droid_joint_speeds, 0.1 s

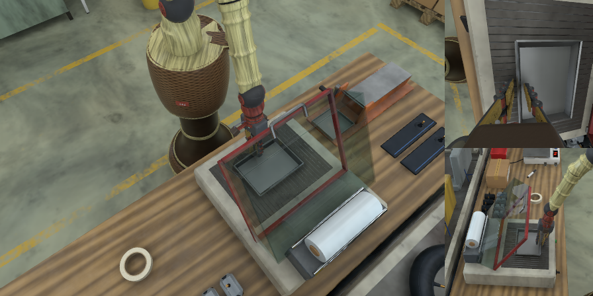R joints -42 19 34 104 3 12 -97, 427 357 135, 13 13 -98, 69 70 18, 24. Torso joints 343. Camera 985 345 1084, -50 -11 -86, -15 99 -4

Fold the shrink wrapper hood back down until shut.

[0.00, -0.10, -0.03, 0.06, -0.02, 0.07, 0.02, 0.82, 0.000]
